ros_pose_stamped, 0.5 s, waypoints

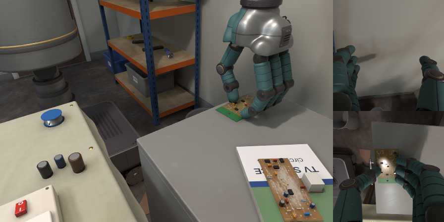R 444 -734 709, -1 0 -100, 6 -100 0, 45, tips 0 -39 232, 37 35 234, 0 35 234, -37 35 234. L 805 -51 1117, 94 -30 -18, -20 -89 42, 202, tips 0 120 232, 37 -117 234, 0 -117 234, -37 -117 234. Camera 9 -1089 1034, 40 73 -55, 86 -51 -6
right_pose: {position: {x: 0.4442, y: -0.7335, z: 0.7092}, orientation: {x: -0.999, y: -0.032, z: 0.003, w: 0.002}}
right_gripper: {position: 0.0448}
right_thumb: {thumb_x: 0.0000, thumb_y: -0.0385, thumb_z: 0.2316}
right_index: {index_x: 0.0368, index_y: 0.0354, index_z: 0.2341}
right_middle: {middle_x: 0.0000, middle_y: 0.0346, middle_z: 0.2341}
right_ring: {ring_x: -0.0368, ring_y: 0.0350, ring_z: 0.2342}
left_pose: {position: {x: 0.8052, y: -0.0513, z: 1.1173}, orientation: {x: 0.767, y: 0.050, z: 0.596, w: 0.233}}
left_gripper: {position: 0.2017}
left_thumb: {thumb_x: 0.0000, thumb_y: 0.1196, thumb_z: 0.2318}
left_index: {index_x: 0.0368, index_y: -0.1169, index_z: 0.2345}
left_middle: {middle_x: 0.0000, middle_y: -0.1169, middle_z: 0.2345}
left_ring: {ring_x: -0.0368, ring_y: -0.1169, ring_z: 0.2345}

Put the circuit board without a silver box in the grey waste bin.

right_pose: {position: {x: 0.4749, y: -0.6817, z: 0.7597}, orientation: {x: -0.999, y: -0.032, z: 0.002, w: 0.000}}
right_gripper: {position: 0.0299}
right_thumb: {thumb_x: 0.0000, thumb_y: -0.0312, thumb_z: 0.2297}
right_index: {index_x: 0.0369, index_y: 0.0333, index_z: 0.2338}
right_middle: {middle_x: 0.0000, middle_y: 0.0317, middle_z: 0.2333}
right_ring: {ring_x: -0.0369, ring_y: 0.0322, ring_z: 0.2335}
left_pose: {position: {x: 0.8047, y: -0.0504, z: 1.1178}, orientation: {x: 0.766, y: 0.050, z: 0.596, w: 0.234}}
